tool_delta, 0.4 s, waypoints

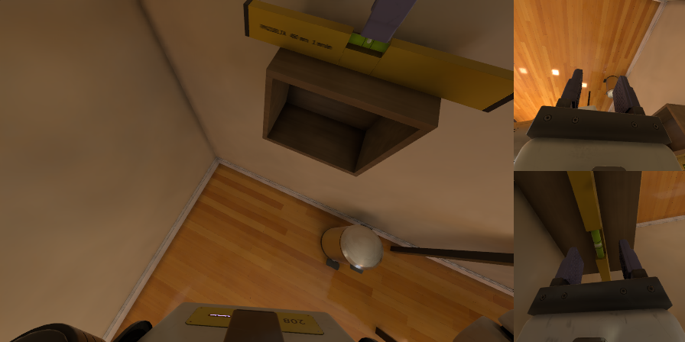R 182 147 296, 0 100 0, -44 0 -90, 58. L -449 240 -15, 0 100 0, 44 0 90, 50. Base. Camera 713, 0 93 36, 100 0 0

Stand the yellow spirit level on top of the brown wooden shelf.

R500569471500500501500 L500500500499501500500 B500500500
